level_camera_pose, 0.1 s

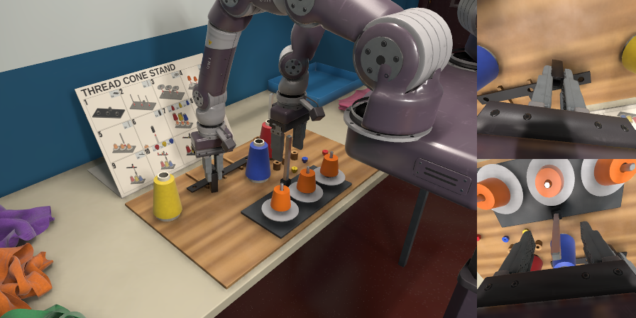R 124 516 872, 1 100 0, -71 0 -71, 70. L -64 594 875, 1 100 -1, -94 1 -34, 18. Base. Camera 656, 0 53 85, 100 0 0
R531629468501600500429500429070 L484649469501600499406501466018 B500500500

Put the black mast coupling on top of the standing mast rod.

R531621468 L484649469501600500406500466000
